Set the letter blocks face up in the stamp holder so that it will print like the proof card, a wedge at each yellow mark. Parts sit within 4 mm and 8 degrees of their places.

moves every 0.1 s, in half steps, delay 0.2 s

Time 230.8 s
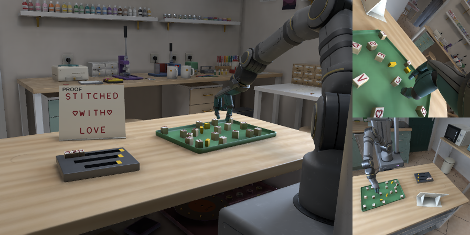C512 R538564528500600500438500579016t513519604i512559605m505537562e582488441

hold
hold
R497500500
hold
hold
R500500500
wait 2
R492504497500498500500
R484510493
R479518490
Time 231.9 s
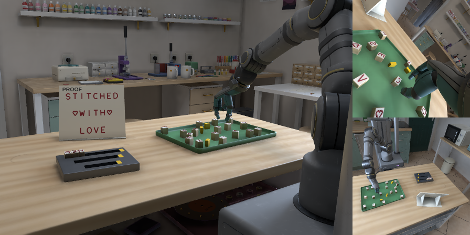C512 R538564528500600500438500579016t513519604i512559605m505537562e582488441

R480526491
R487528496
R493528499
R497522500
R500514500
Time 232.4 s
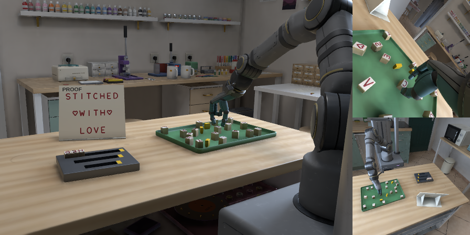C512 R535568526500600500438500578016t513519604i512559605m505537562e581489442

hold
hold
R500502500
hold
hold
Rt499502500i500497500
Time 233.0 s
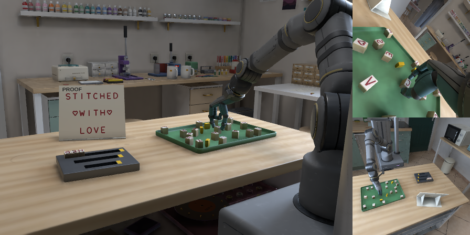C512 R534571526500600500438500578016t513519604i512559605m505537562e581490443

R500500500t499504500i500495500
Rt500504500
Rt500504500i500495500
Rt500504500i500495500
Ri501495500
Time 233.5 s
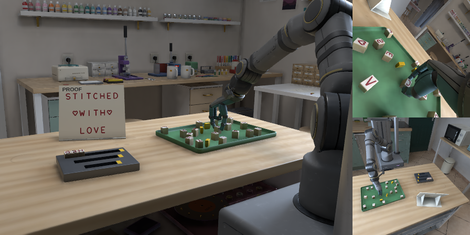C512 R534571526500600500438500578011t513523604i513555605m505537562e581490443

R500490500i501496499
R500476500t501507498i501492497m500500498
R500454500t502513496i502488495m500500497
R493436496
R468432476500502500500t501514496i502488496m500500497
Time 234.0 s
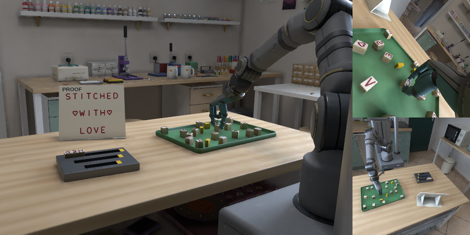C512 R534569526500600500438500578008t513524605i513552605m505537561e581489443

R438440455500504500500
R410462432500506500500i502487496m500500497
R393484418500508500500
R383500411500508500500
R380506408500508500500m500500498
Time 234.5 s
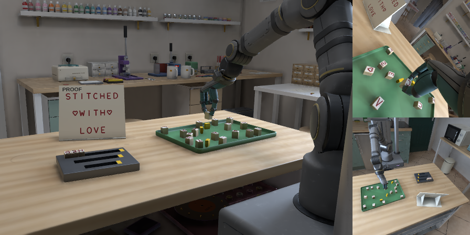C512 R523557518500600500440500580007t513525604i513552605m505537557e575482435

R381506409500508500500
R381506409500508500500
R381504409500510500500t502513496m500500498
R380506408499510501500
R379504406499510501500
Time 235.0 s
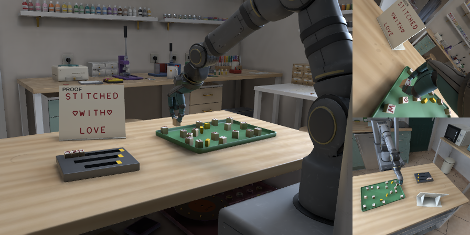C512 R498559498500600500445500583007t513525604i513552605m506537555e561478425

R379506406500508500500
R380506408500508500500
R380506408500508500500
R380506408500510503500
R383506411500508503500e434536487
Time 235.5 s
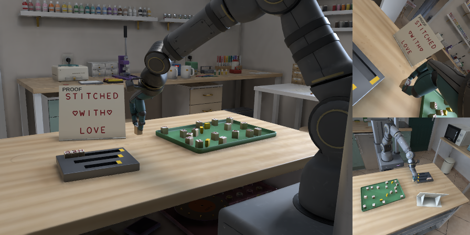C512 R472560478501600499451501587007t513525604i513552605m506537553e548480418

R401506423501508501500
R422504439500506500500
R448502459
R466500474
R483500486
